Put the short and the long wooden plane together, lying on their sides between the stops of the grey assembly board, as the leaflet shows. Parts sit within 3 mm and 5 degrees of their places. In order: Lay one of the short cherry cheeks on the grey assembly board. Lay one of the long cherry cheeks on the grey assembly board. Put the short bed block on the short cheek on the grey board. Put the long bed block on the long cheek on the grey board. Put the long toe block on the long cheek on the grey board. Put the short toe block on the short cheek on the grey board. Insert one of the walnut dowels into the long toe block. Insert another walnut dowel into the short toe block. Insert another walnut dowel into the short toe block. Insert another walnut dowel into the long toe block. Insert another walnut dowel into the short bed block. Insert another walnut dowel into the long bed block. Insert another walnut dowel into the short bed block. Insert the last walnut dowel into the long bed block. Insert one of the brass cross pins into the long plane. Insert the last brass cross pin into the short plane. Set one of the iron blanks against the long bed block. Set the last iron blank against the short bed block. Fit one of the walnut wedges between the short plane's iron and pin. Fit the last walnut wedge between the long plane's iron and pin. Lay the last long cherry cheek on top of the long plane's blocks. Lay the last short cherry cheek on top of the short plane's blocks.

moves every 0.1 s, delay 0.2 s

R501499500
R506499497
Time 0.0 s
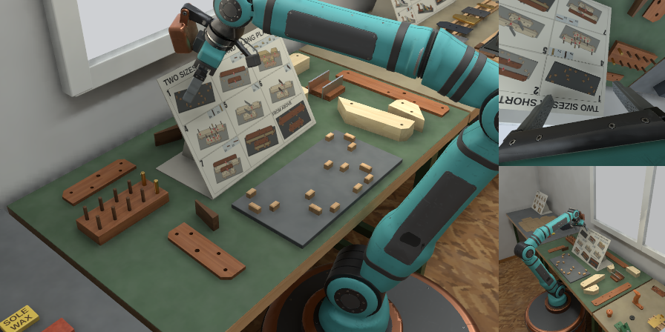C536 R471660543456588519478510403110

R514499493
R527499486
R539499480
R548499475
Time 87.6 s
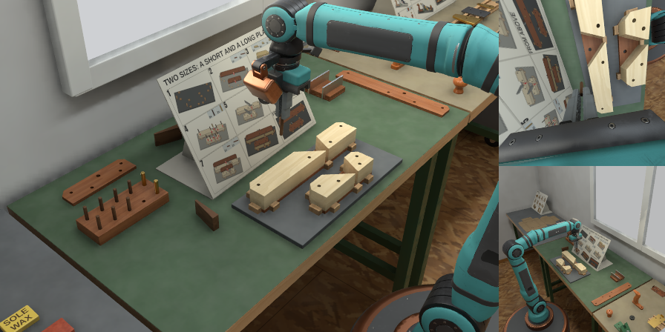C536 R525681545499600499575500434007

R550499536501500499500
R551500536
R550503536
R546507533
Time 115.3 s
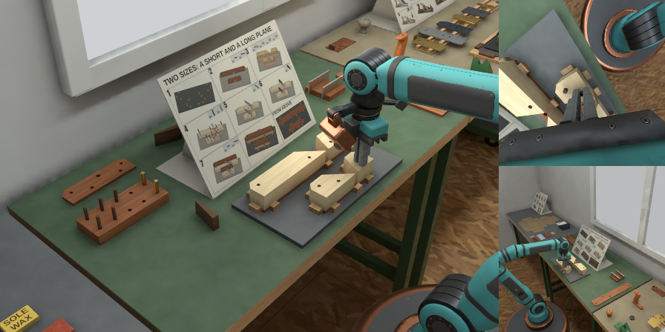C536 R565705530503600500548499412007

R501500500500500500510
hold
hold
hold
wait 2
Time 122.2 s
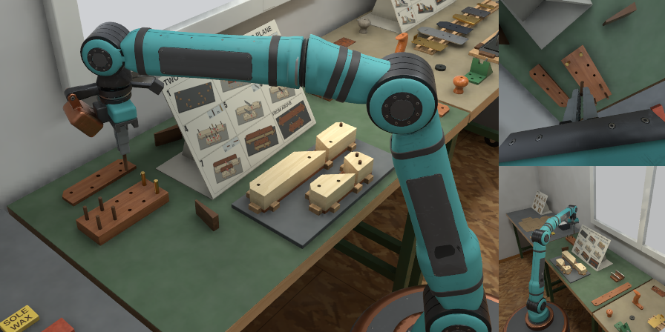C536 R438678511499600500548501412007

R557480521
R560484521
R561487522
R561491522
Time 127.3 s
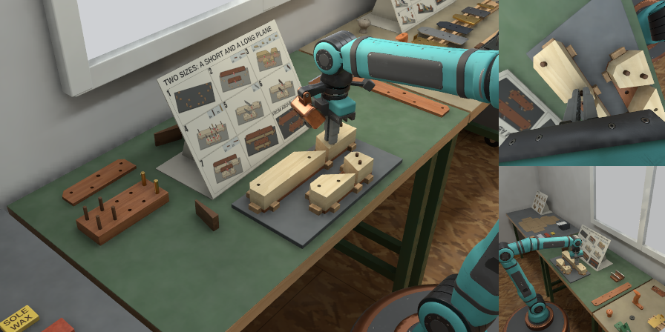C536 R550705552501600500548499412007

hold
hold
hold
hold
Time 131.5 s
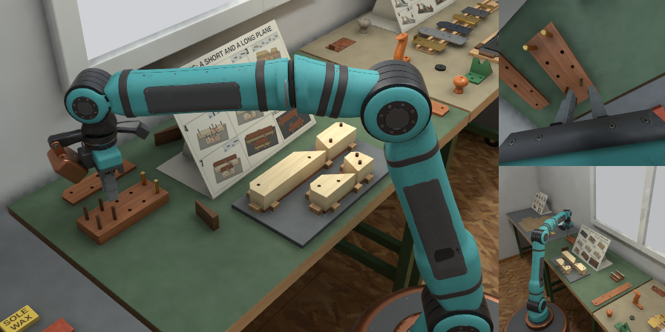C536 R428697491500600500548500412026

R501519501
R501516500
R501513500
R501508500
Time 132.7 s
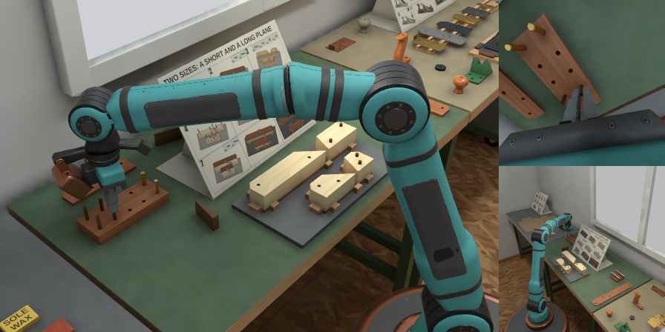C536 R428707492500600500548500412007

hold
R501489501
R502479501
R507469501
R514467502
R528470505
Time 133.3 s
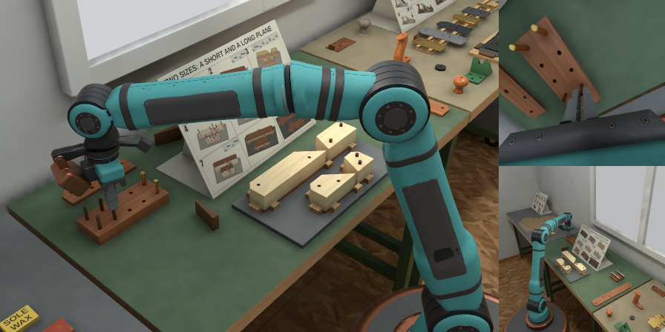C536 R428702492500600500548500412007

R542475508
R554482510
R559487510
R561491511
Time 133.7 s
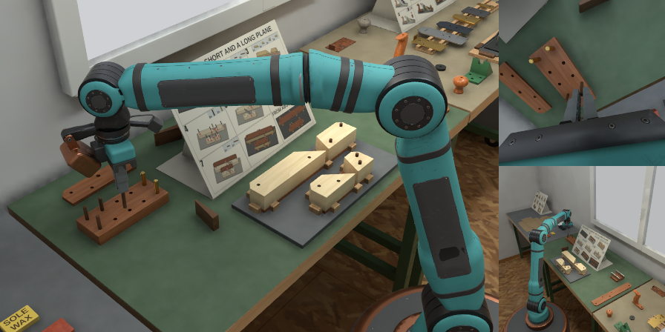C536 R439692494500600500548500412007

R561492511
R561492511
R561492511
R561492510
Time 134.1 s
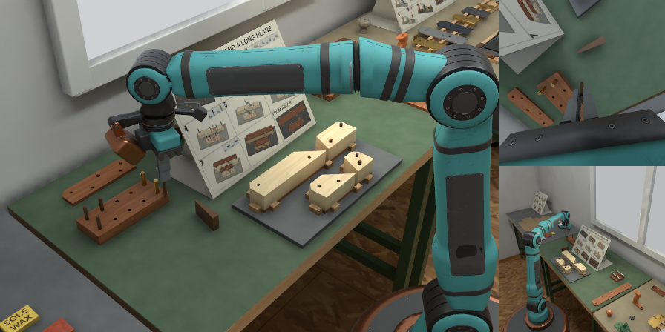C536 R462689498500600500548500412007

R562492510
R562492511
R561492511
R561492510
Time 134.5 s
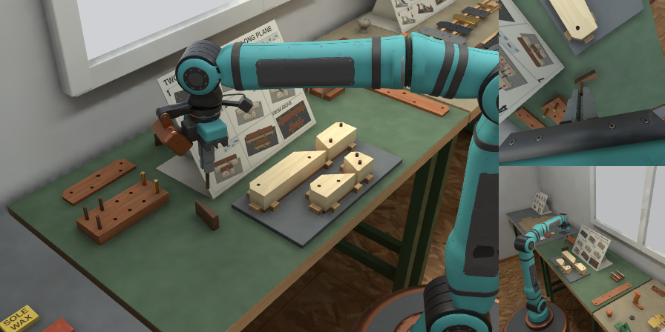C536 R484687502500600499548500412007

R561492510
R562492510
R561492511
R561492511
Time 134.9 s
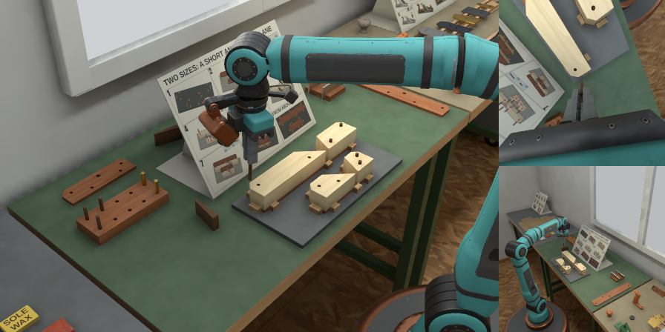C536 R507684506500600499548500412007

R561492511
R561493510
R560495510
R554502509
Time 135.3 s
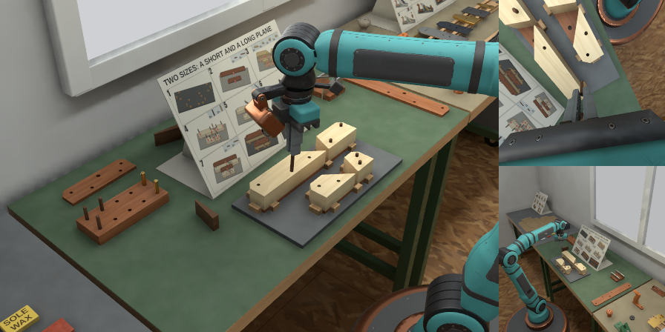C536 R529682510499600499548500412007

R545510508
R529515505
R515517503
R505511501
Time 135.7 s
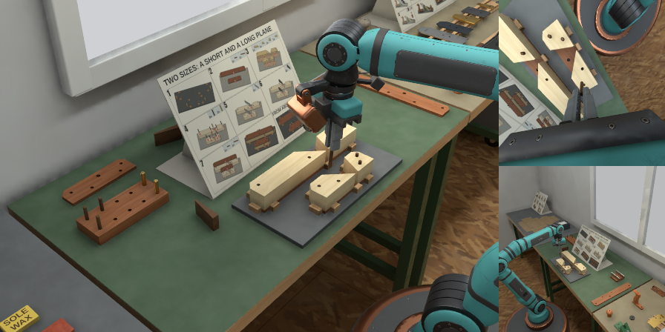C536 R548683513499600499548500412007

R501505500
hold
hold
hold
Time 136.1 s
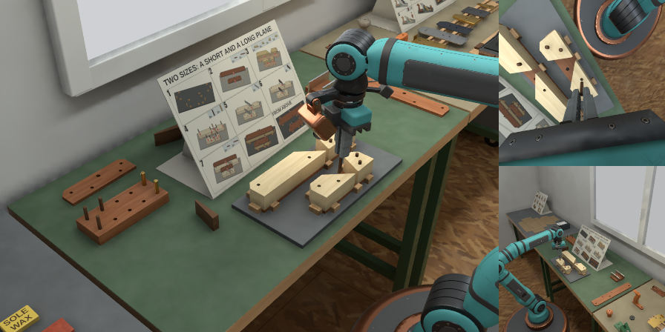C536 R551687513500600500548500412007

hold
R501504500500500499500
R501508501501500498500
R500511501
R500510500500500499500
R501509500
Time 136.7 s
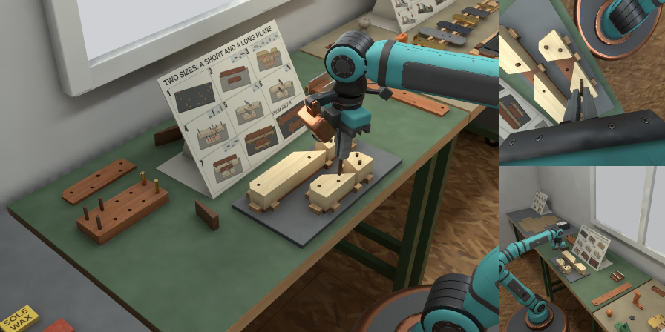C536 R551689513502600500548499412007

R501507500
R501508500
R501510500
R501514500
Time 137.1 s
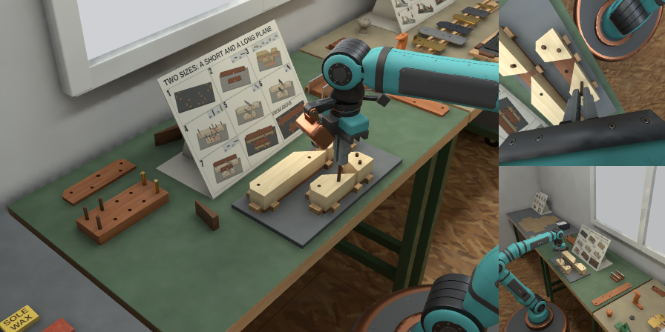C536 R550693513502600500548499412007

R501516500
R501517500
R501515500
R500511500
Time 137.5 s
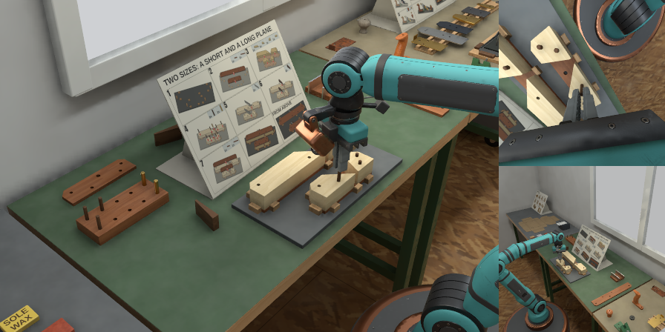C536 R551699513502600500548499412007

R501508500
R500506500
R501505500
R501504500
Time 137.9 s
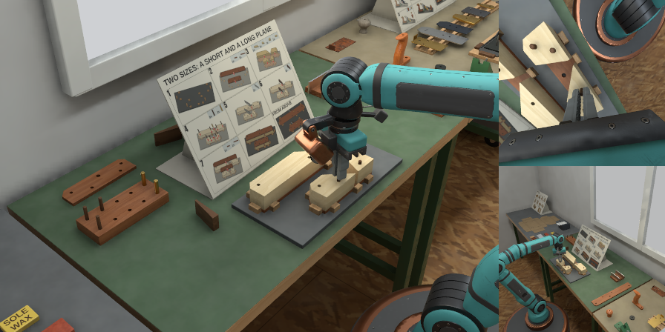C536 R551703513502600500548499412007

R501503500
hold
hold
hold
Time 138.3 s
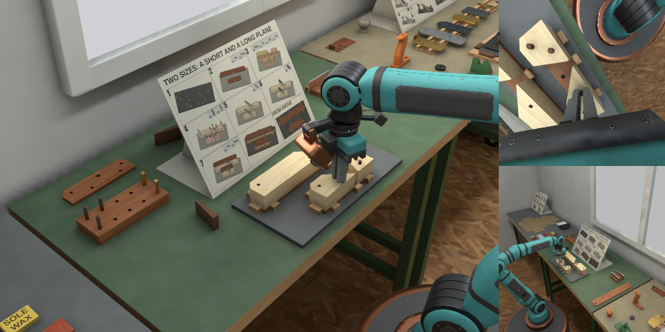C536 R551705513502600500548499412007

R501500500500500500510
hold
hold
hold
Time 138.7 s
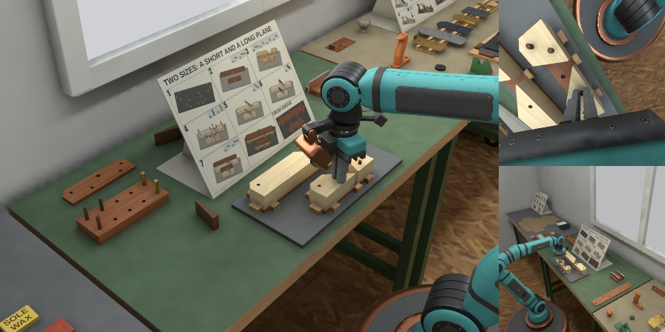C536 R551705513502600500548499412017

hold
hold
hold
R499490499
R497481499
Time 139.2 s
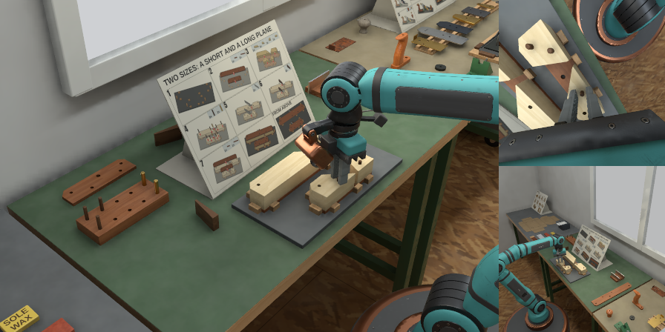C536 R551705514502600500548499412017

R486474498
R473475497
R457480496
R446487495
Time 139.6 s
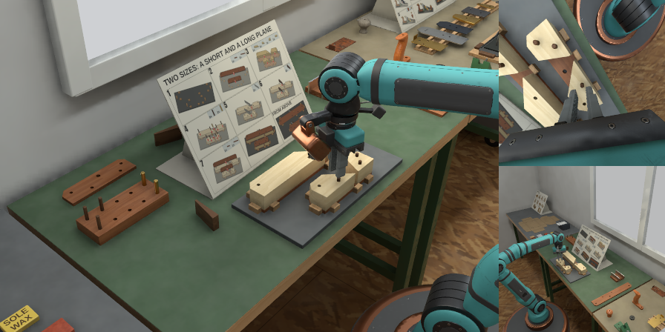C536 R546697513502600500548499412017

R440493494
R439496493500500501509
R439496492
R439496492
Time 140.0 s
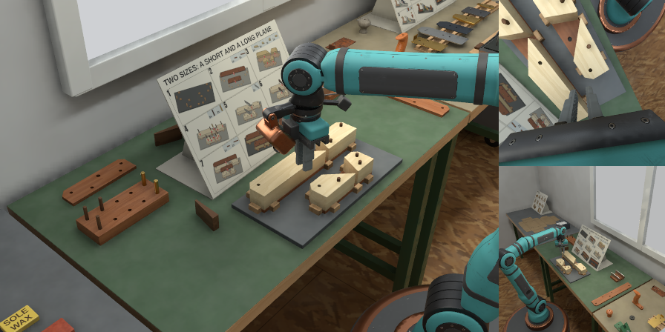C536 R525694511503600500548499412017

R439496493
R439496493
R439496493
R439496493
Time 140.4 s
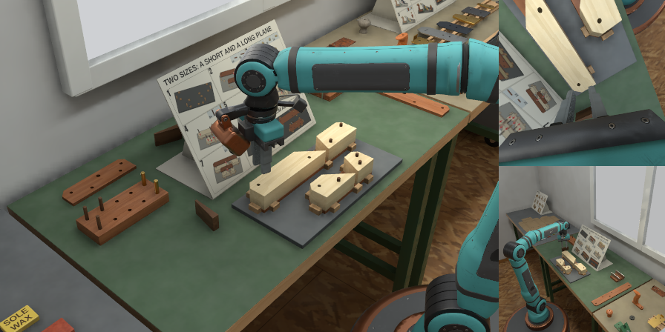C536 R501692508502600500548499412026

R439496493
R439496493500500502500
R439496493
R439496493
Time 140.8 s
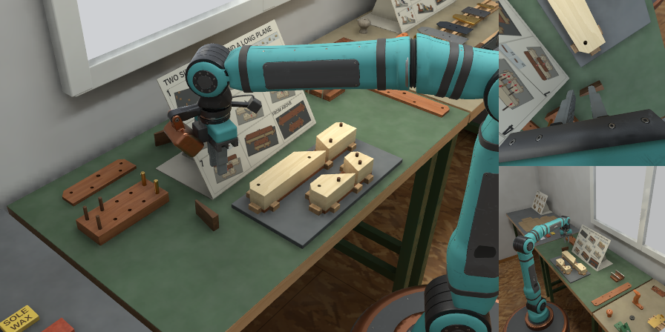C536 R478691506502600500548499412026

R439496493
R439496493
R440496493499500501500
R440496493
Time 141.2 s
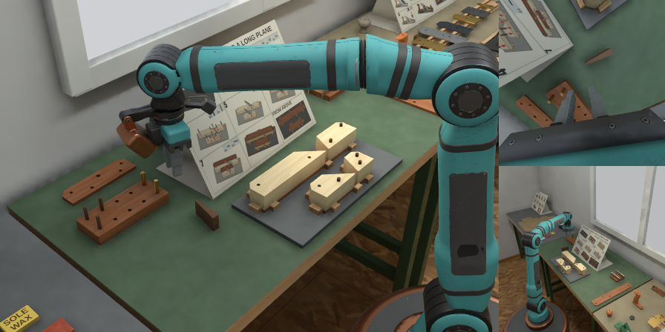C536 R455690503501600501548500412026

R440497493
R441500493500500501500
R448506494
R457513496
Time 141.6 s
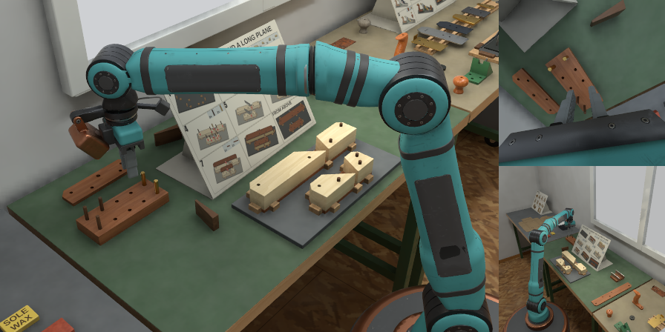C536 R432689500501600500548499412026

R474517497
R487518499
R497511499
hold
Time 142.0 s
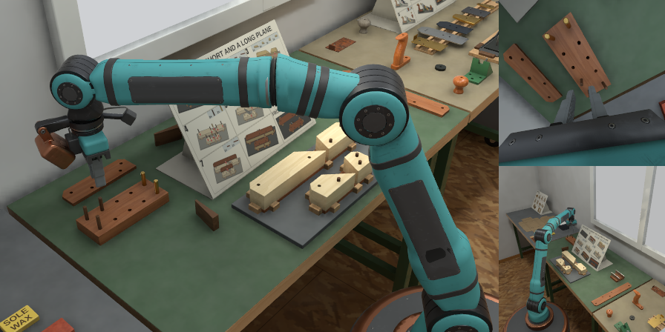C536 R420695499500600500548500412026

hold
hold
R501504501
R501510501
R501517501
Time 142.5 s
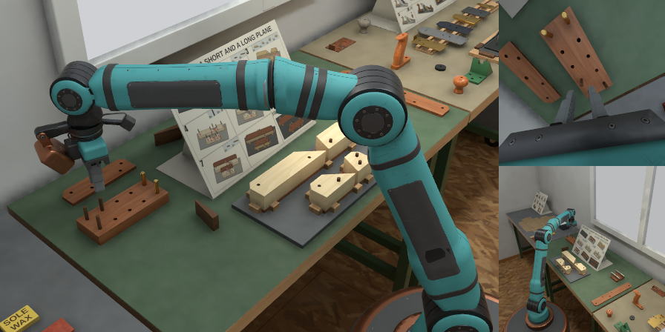C536 R420697499500600500548500412026

R501519500
R502517500
R502512500
R501508500
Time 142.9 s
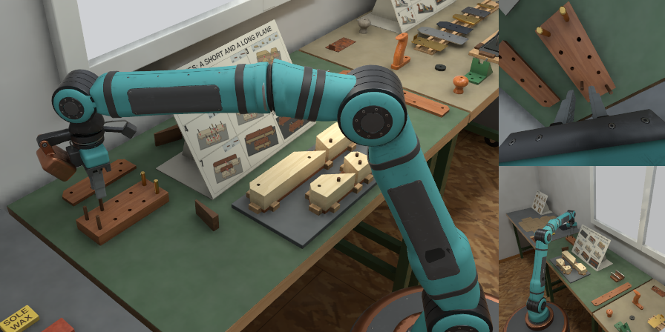C536 R420703499500600500548500412026

R501504500
hold
hold
hold
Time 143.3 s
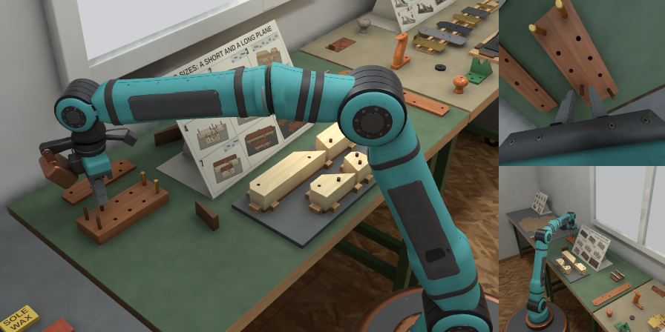C536 R420706499500600500548500412026

R501499500500500500474
hold
hold
hold
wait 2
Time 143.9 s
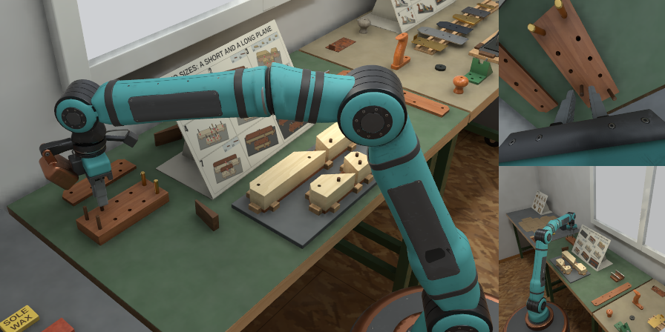C536 R420707499500600500548500412013

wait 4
R501489500
R501478500
R505466502
R511462504
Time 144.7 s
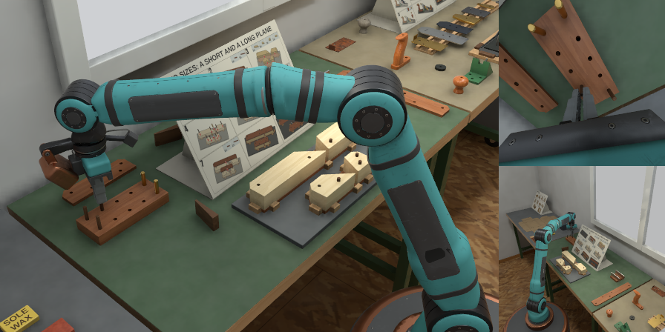C536 R420705499500600500548500412007

R523463507
R534467510
R547474514
R554479518
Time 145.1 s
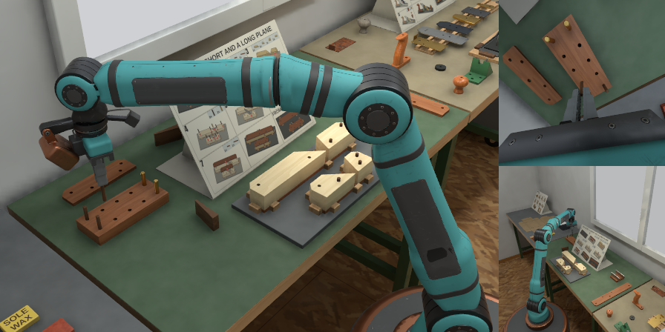C536 R425692501500600500548500412007

R559485519
R561488519
R561491519
R561491519
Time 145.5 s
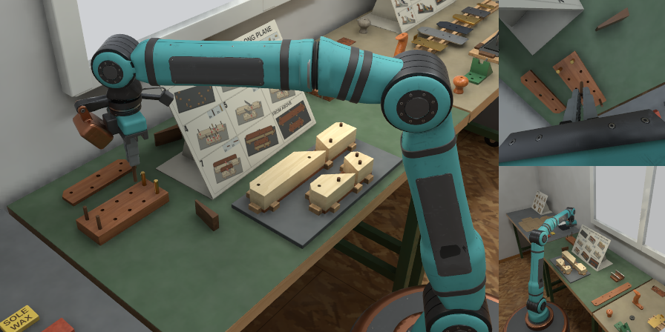C536 R445685507500600500548500412007

R562492519
R562491519
R562491519
R561491519
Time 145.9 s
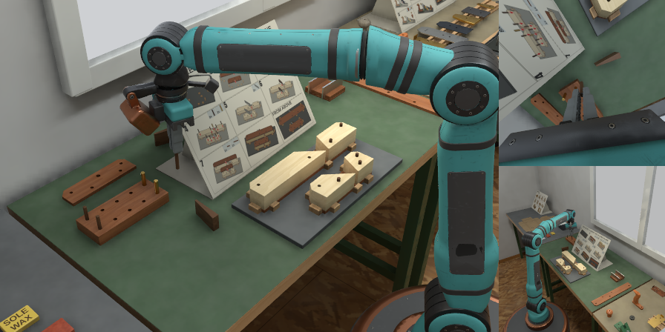C536 R467682514500600500548500412007

R561492519
R561492519
R561492519
R561491519
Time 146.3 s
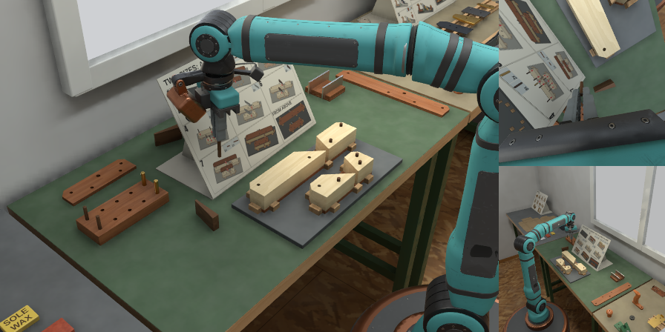C536 R490680522500600499548500412007

R562492519
R562494519
R560499519
R556505518
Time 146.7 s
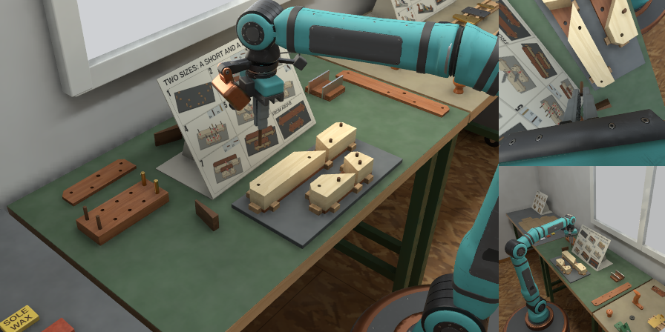C536 R513677529499600499548500412007

R547514515
R536520511
R522523507
R511521503
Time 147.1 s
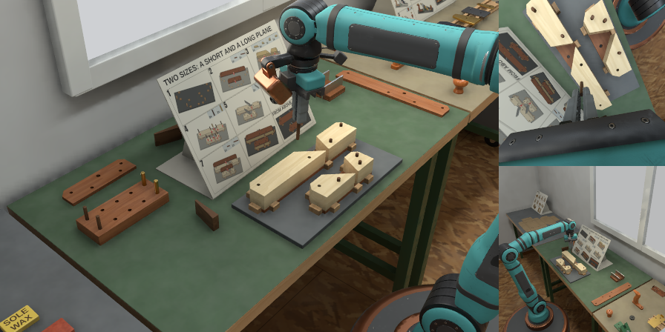C536 R532680535499600499548500412007

R504513501
hold
hold
hold
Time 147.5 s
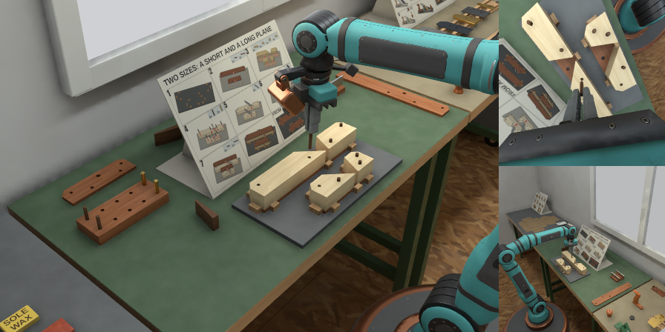C536 R536687536500600500548500412007

R500504499
R500509499499500499500
R500511500
R500510500
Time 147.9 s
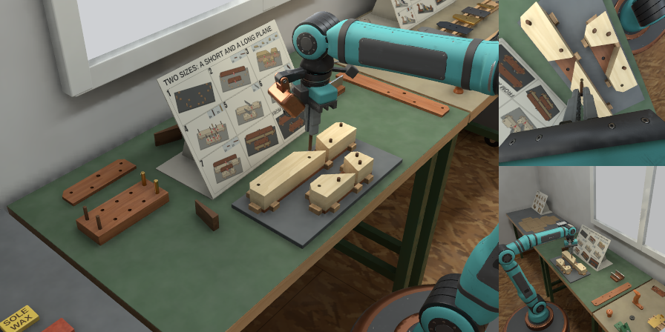C536 R536689536501600500548499412007

R501509500
R501508499
R501508499
R501509499
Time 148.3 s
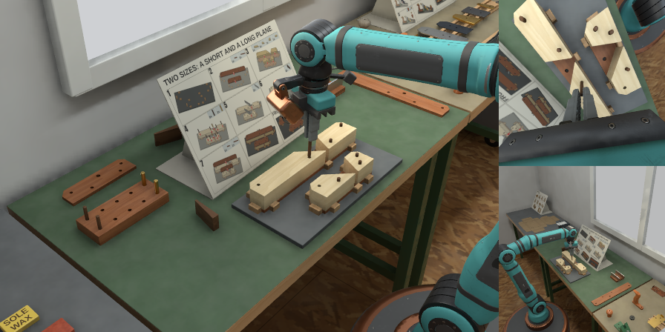C536 R536693536501600499548498412007

R501513500
R501516500
R501517500
R501515499
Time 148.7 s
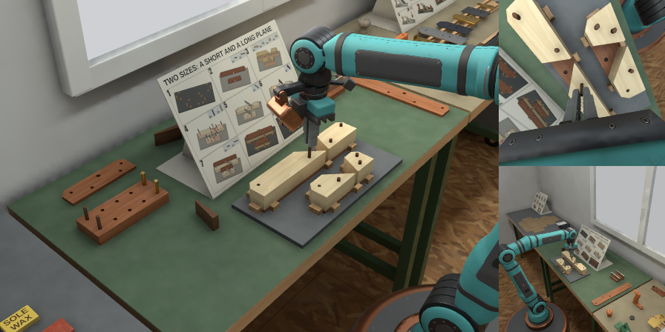C536 R536698536501600499548498412007

R502511499
R501508499
R501506500
R501506500
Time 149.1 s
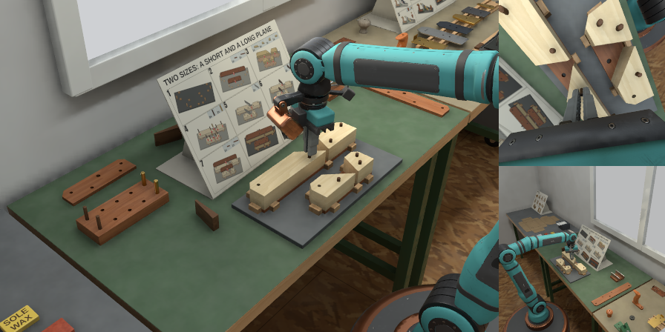C536 R536703536501600499548499412007

R501504500
R501503499
hold
hold
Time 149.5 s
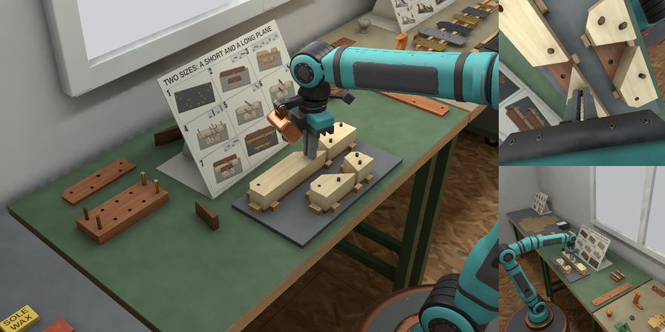C536 R536705536501600499548498412007

hold
R501499500500500500510
hold
hold
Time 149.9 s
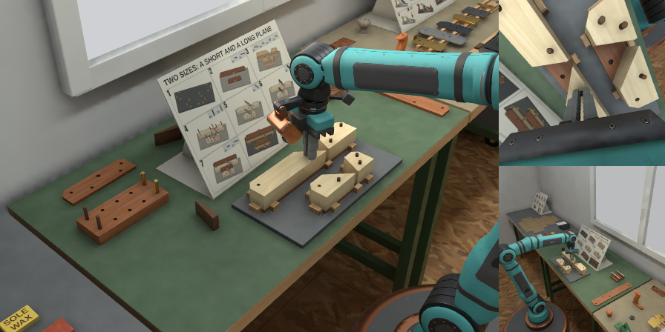C536 R536705536501600499548499412017

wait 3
R500490499
R497480498
R486473493
R473474487
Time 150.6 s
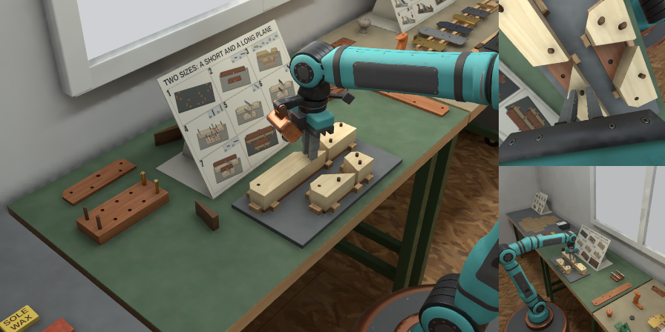C536 R536702536501600499548498412017

R458481480
R448487476500500500509
R443492474
R442495473
